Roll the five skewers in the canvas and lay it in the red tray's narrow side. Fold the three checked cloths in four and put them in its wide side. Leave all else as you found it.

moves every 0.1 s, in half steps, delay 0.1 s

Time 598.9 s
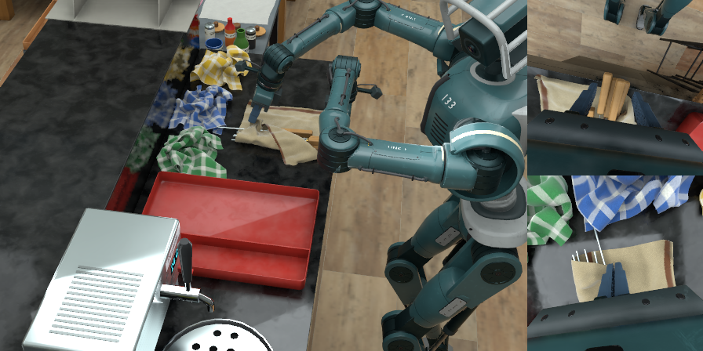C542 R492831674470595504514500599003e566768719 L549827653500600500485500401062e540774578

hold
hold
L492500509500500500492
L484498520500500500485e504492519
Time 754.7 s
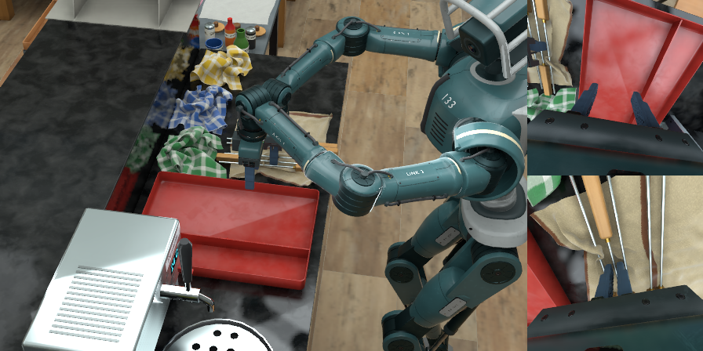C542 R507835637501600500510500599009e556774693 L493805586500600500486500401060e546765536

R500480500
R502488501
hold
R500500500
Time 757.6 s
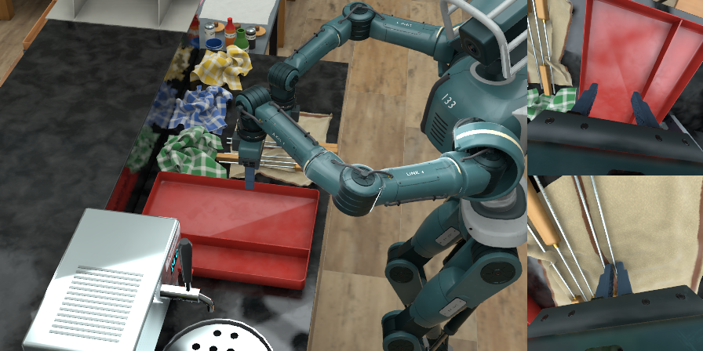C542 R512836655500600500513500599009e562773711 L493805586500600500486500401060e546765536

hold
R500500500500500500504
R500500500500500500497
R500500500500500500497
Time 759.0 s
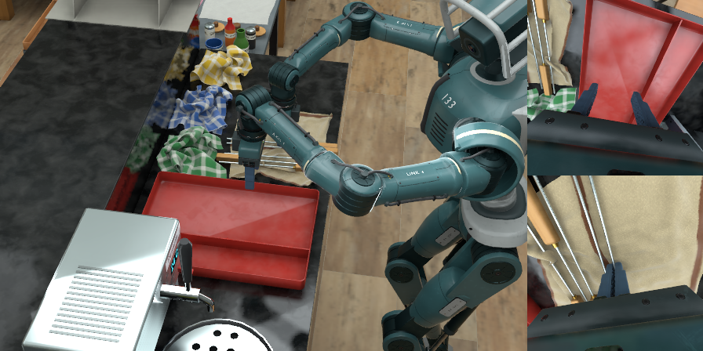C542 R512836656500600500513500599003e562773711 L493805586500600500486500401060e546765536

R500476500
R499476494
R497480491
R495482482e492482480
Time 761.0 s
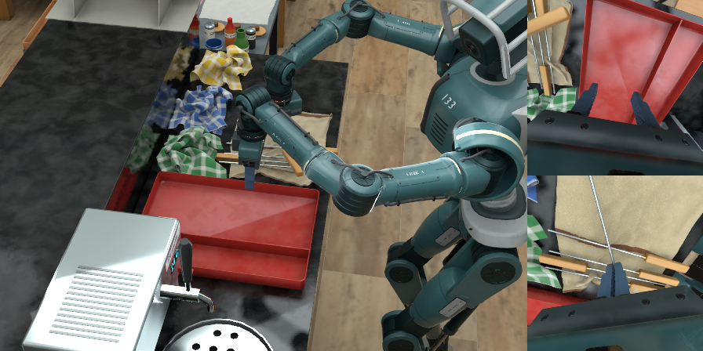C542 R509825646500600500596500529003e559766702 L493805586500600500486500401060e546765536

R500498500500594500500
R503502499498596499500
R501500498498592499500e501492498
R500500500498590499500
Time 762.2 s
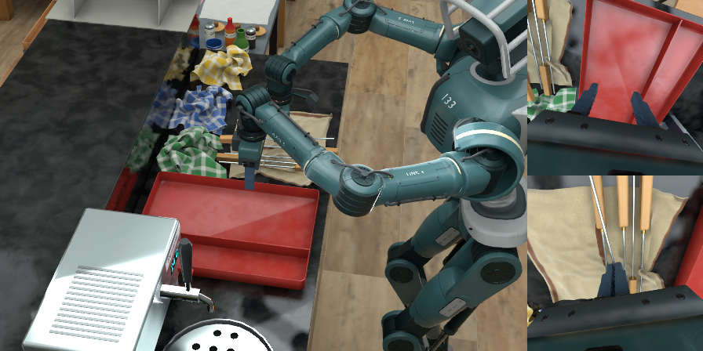C542 R509825646500600500500500400003e560762702 L493805586500600500486500401060e546765536

hold
hold
R499500502
R500502500
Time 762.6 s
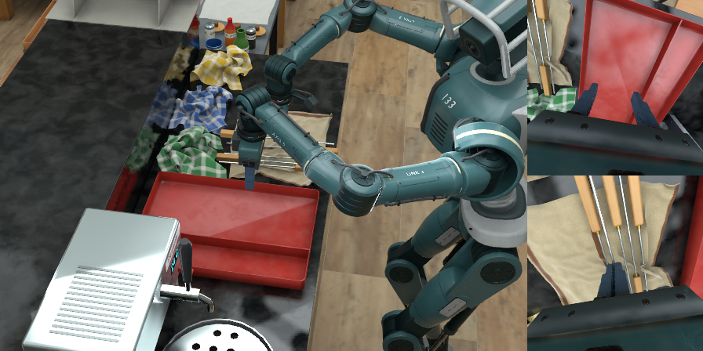C542 R509825646500600500489500401003e560761701 L493805586500600500486500401060e546765536

R500506500
R500512500
R502520501
R503524499
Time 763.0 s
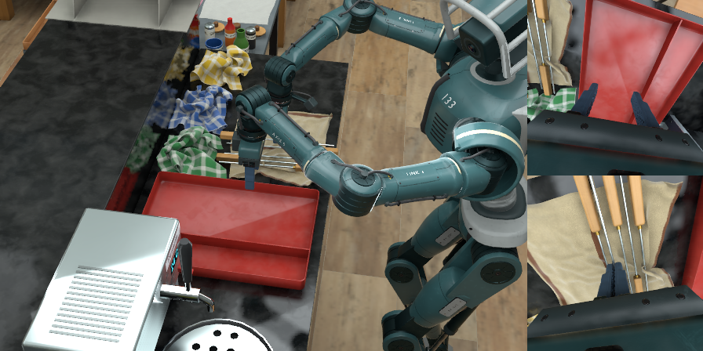C542 R509827646500600500489500401003e560762701 L493805586500600500486500401060e546765536

R501524498
R500526500
R500524500
R500518500
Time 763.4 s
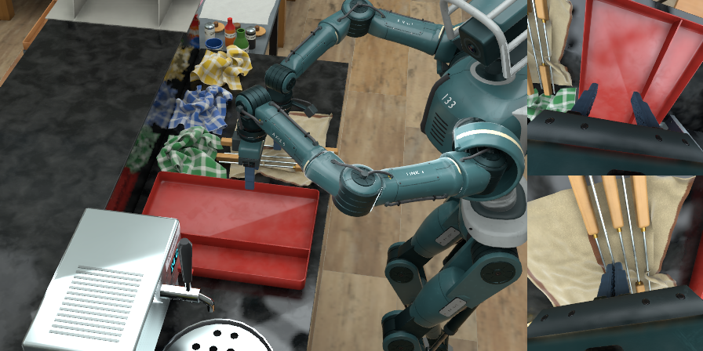C542 R509832646500600500489500401003e559764702 L493805586500600500486500401060e546765536

R501514498
R500512500
R500510500
R500506500500502500510
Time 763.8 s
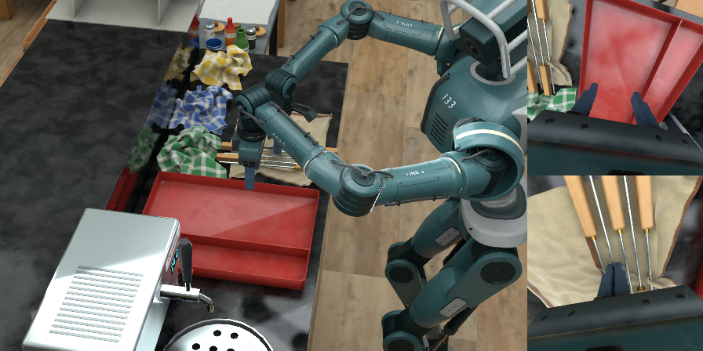C542 R509835646500600500489500401003e559766702 L493805586500600500486500401060e546765536

R500504500500502500503
R500500500500500500500
R500500500500500500495
hold
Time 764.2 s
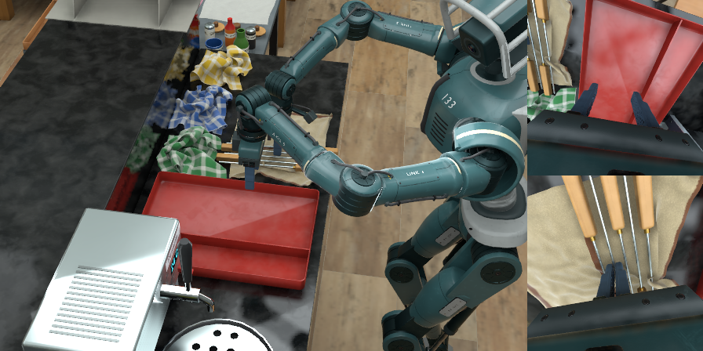C542 R509836646500600500488500401004e559767701 L493805586500600500486500401060e546765536

hold
R500500500500500500503
hold
R500498500
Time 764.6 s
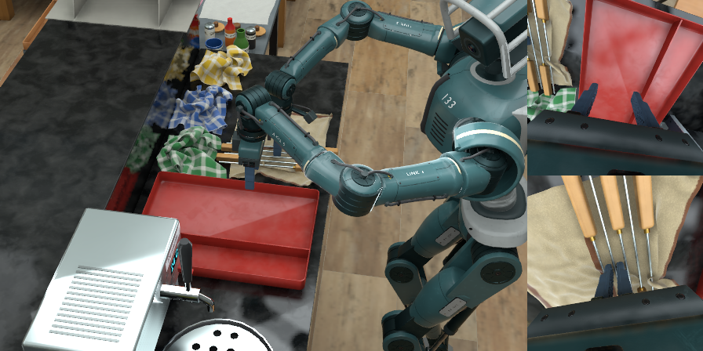C542 R509836646500600500488500401009e559767701 L493805586500600500486500401060e546765536

R500490500
R500482500
R500478500
R500478500
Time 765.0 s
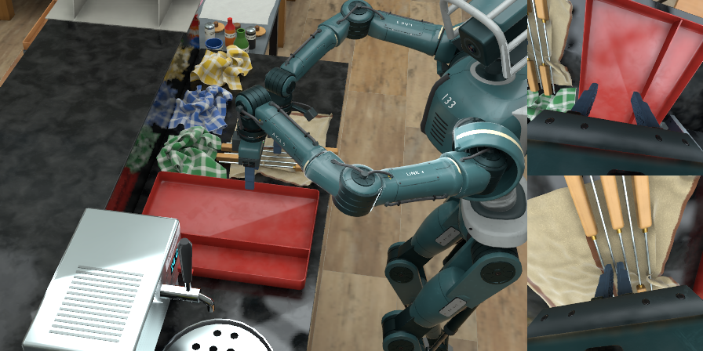C542 R509833646500600500488500401009e559766702 L493805586500600500486500401060e546765536

R502486501e501486498
hold
R500500500
hold
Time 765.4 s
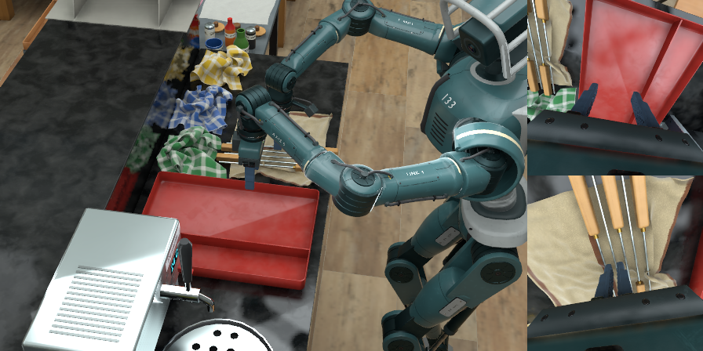C542 R509831646500600500488500401009e559764702 L493805586500600500486500401060e546765536

R501500498500500500512 L499500502500500500507
R509500497 L496502507
R519498494500498500520 L494504513500500500508
R529498493 L491506520
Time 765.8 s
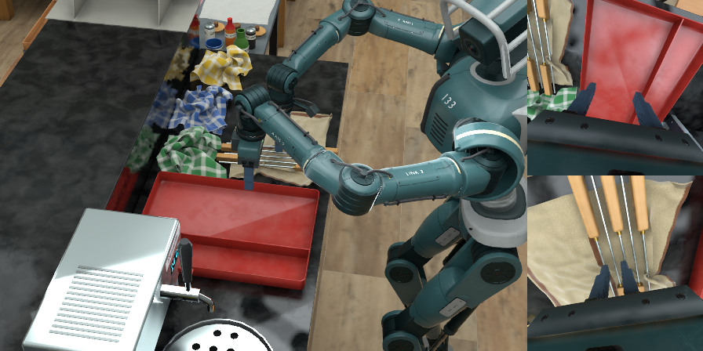C542 R511831646500600500488500401025e559764702 L492805587500600500486500401071e546765536

R536498490500500500515 L488508525500500500506
R542498488 L487508530
R548498487500500500515 L488510533500500500503
R551496486 L489512538501500503500
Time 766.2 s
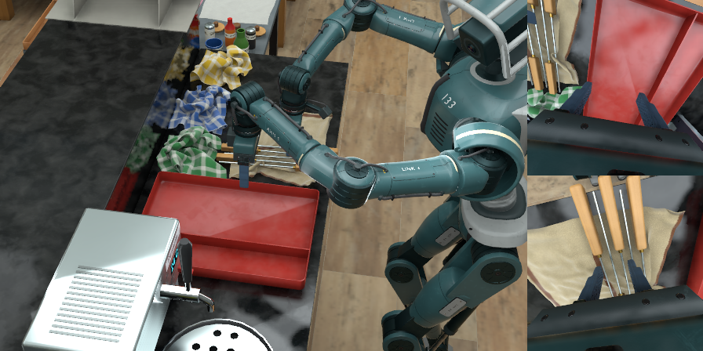C542 R519830644500600500489500401049e561762705 L489807593500600500486500401083e543766542

R549496488498500499516e508484510 L487516544501498506503
R551498486 L487522554500498507500
R551498486500498500515 L491528564500498507503
R548496487 L490530571502498508500
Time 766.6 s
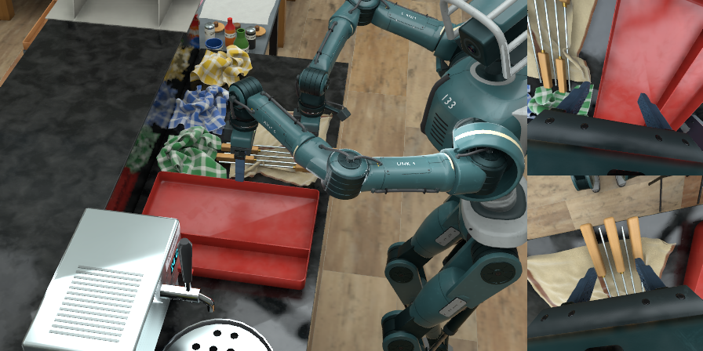C542 R531830641499600500489500401073e562759708 L487811604496600500487500401089e541767550

R544496489501500498515 L492532576502500508504
R538498490 L492534579503500507500e494508562
R530498491500500500515 L491534581503498507503
R522500493 L492534579500498507500
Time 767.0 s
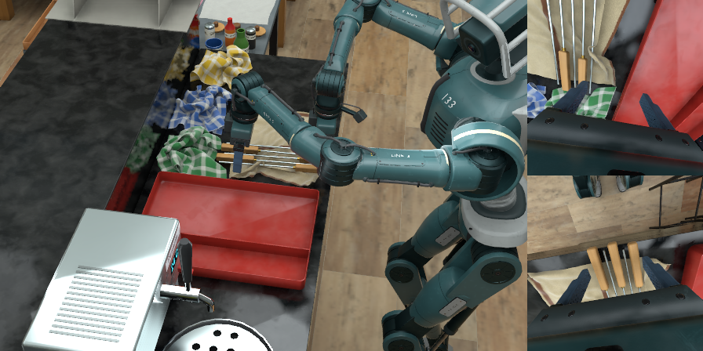C542 R540829638500600500489500401097e563757708 L484818621491600501488500401096e539770563

R515500496498498499500 L494534576500498507503
L493530568502498508500
L493528560502498508503
L495522550503500507500
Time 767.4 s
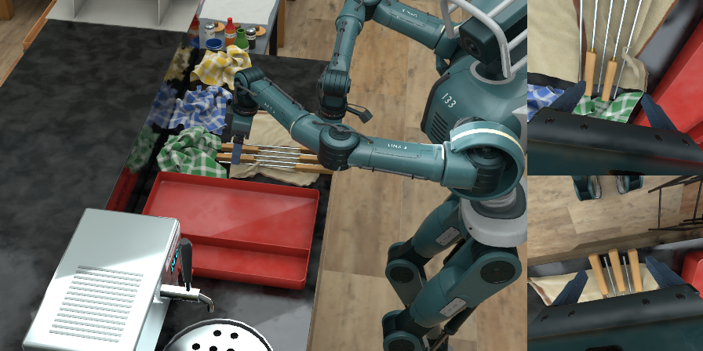C542 R542829638500600500490500400104e563757709 L483826637486599501490500401102e540773579

L496516541503500507500
L497508522
hold
hold
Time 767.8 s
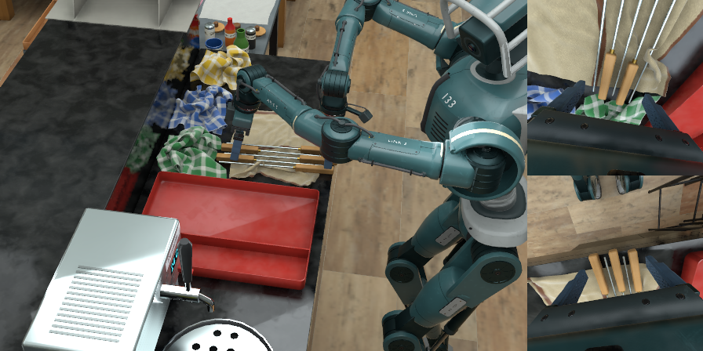C542 R542829638500600500490500400104e563757709 L482829644483598502490500400102e542775587

R500506500 L498506499
R502514501 L500514500
R502520501 L500520500
R499522502 L500520500
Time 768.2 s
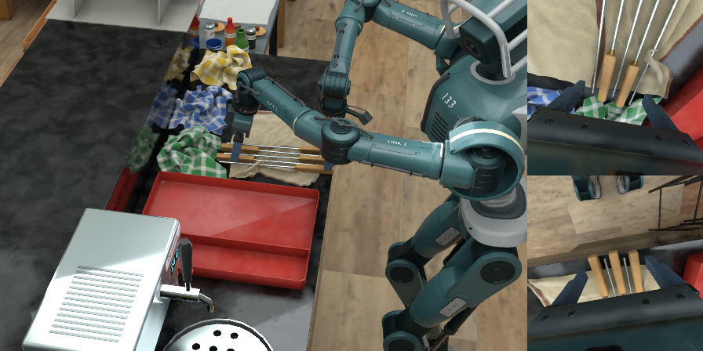C542 R543831638500600500490500400104e563758709 L482831644483599502490500400102e542776587

R499520502 L499520502
R500518500 L499518502
R500514500 L500514500
R500510500 L498510499
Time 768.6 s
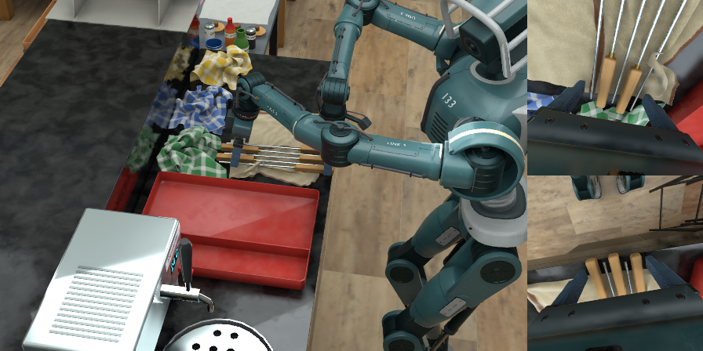C542 R542835638500600500490500400104e562760709 L482835644483598502490500400102e542778588

hold
hold
R500500500500500500495 L502500501500500500495
hold
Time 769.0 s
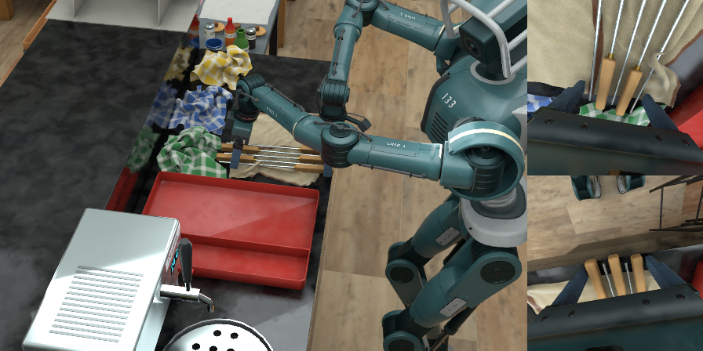C542 R542836638500600500490500400104e562761708 L481836644483598502490500400102e542779588

L500500500500500500497
hold
R500500500500500500495 L500500500500500500495
hold
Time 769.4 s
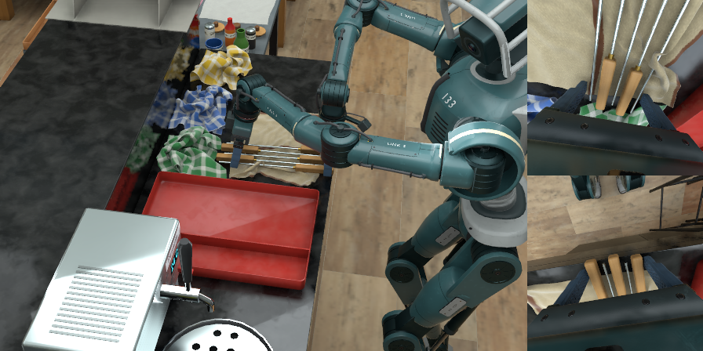C542 R542836638500600500490500400095e562761708 L482836644483598502490500400092e542779588

R500500500500500500495 L500500500500500500495
hold
R501500503500500500495 L500500500500500500495
hold
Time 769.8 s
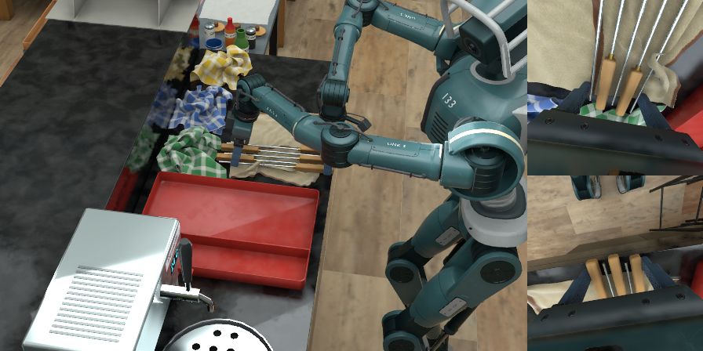C542 R542836638500600500490500400085e562761708 L482836644483598502490500400082e542779588

L499500502500500500496
hold
hold
hold
R500500500500500500495 L502500501500500500495
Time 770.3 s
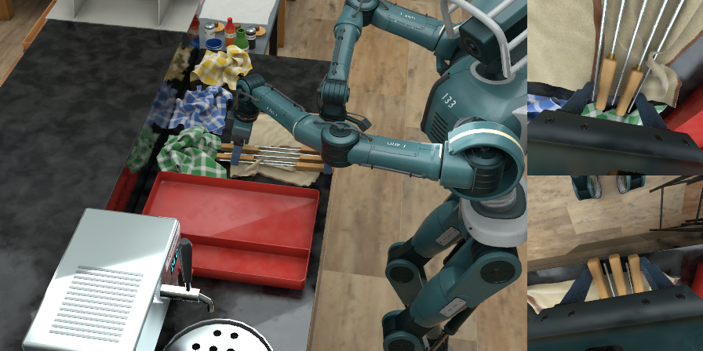C542 R542836638500600500490500400084e562761709 L481836644483598502490500400077e542779588

hold
hold
hold
R500500500500500500495 L500500500500500500495
